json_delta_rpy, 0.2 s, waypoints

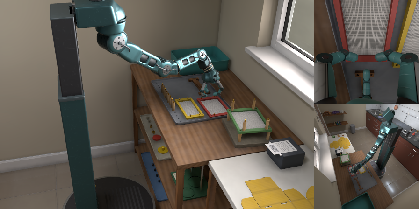R 629 178 42, -1 -4 -100, -88 47 -1, 46, tips 0 -31 136, 27 16 137, -27 16 137. Base. Camera -92 -1473 1056, 21 83 -52, 97 -24 0

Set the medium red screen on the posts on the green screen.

{"arm": {"position": {"x": -0.4, "y": 3.0, "z": -6.9}, "rotation": {"roll": 0.2, "pitch": -0.1, "yaw": 0.0}, "thumb": {"thumb_x": 0.0, "thumb_y": 0.0, "thumb_z": -0.1}, "index": {"index_x": -0.5, "index_y": -0.8, "index_z": -0.1}, "middle": {"middle_x": 0.7, "middle_y": -0.3, "middle_z": -0.1}}, "base": {"forward": -0.1, "left": 0.0, "turn_left": 0.0}}
